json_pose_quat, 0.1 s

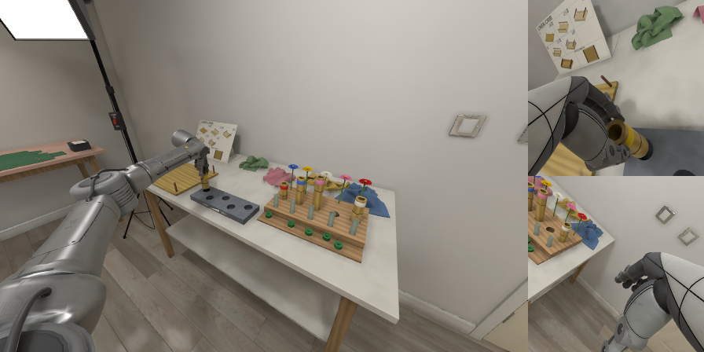R 413 -380 372, 0 0 -100, 100 0 0, 104, tips 9 -10 133, 25 112 135, 7 113 135, -11 113 131. L 785 610 121, 0 -1 -100, -92 -39 1, 30, tips 15 -27 134, 25 -73 135, 6 -73 136, -11 -47 60. Base. Head 21 27. Camera 141 33 522, 83 32 -45, 36 -93 0
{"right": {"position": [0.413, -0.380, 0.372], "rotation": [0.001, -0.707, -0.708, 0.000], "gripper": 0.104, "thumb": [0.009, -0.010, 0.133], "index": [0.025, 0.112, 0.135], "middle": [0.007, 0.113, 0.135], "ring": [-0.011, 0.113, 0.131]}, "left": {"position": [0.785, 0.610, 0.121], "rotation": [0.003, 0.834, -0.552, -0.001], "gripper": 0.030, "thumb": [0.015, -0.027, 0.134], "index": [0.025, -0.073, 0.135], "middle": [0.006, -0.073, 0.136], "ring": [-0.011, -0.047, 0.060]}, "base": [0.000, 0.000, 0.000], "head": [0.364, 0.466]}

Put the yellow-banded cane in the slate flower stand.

{"right": {"position": [0.413, -0.381, 0.371]}, "left": {"position": [0.785, 0.609, 0.113], "rotation": [0.002, 0.833, -0.553, 0.000], "gripper": 0.015, "thumb": [0.016, -0.044, 0.129], "index": [0.025, -0.064, 0.133], "middle": [0.006, -0.064, 0.133], "ring": [-0.011, -0.046, 0.060]}}
